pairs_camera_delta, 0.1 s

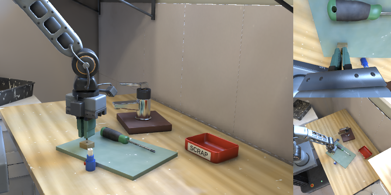R -162 93 985, -2 97 25, 90 13 -42, 7. Camera 1244, 2 -97 -25

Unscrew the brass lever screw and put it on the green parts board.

position x=-1 y=+4 z=+0 rotation rx=+0.0 ry=-0.1 rz=+0.0 grip=-7
